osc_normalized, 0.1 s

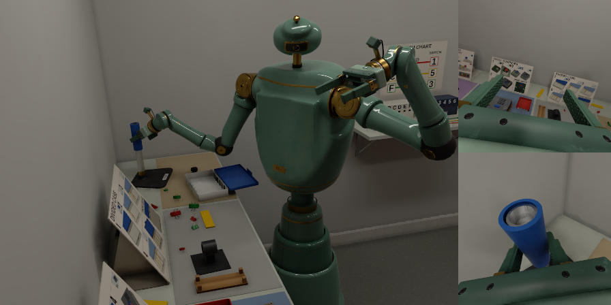R 340 -733 1017, 33 -79 -52, -92 -39 1, 41. L 394 387 1403, 88 -37 -29, -41 -91 -5, 110. Base. Camera 1278 972 1658, -62 -69 -36, -73 68 -5

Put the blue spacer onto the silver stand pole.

[-0.002, 0.001, -0.131, 0.000, 0.000, 0.000, 0.43, 0.000, 0.000, 0.000, 0.000, 0.000, 0.000, -1.00, 0.000, 0.000, 0.000]
